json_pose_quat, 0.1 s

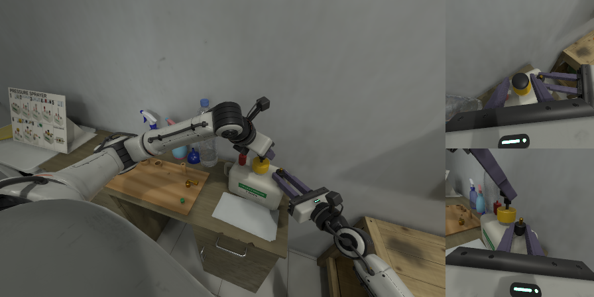R 571 108 147, 53 83 -17, 84 -54 0, 29. L 564 183 227, 66 -13 -74, -20 -98 -1, 58. Base. Head 36 40. Camera 139 49 594, 62 44 -64, 58 -81 0
{"right": {"position": [0.571, 0.108, 0.147], "rotation": [0.308, -0.673, -0.365, -0.564], "gripper": 0.029}, "left": {"position": [0.564, 0.183, 0.227], "rotation": [0.033, 0.927, -0.096, 0.362], "gripper": 0.058}, "base": [0.000, 0.000, 0.000], "head": [0.620, 0.699]}

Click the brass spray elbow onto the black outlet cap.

{"right": {"rotation": [0.308, -0.673, -0.364, -0.564], "gripper": 0.000}, "left": {"position": [0.554, 0.186, 0.240]}, "head": [0.618, 0.699]}
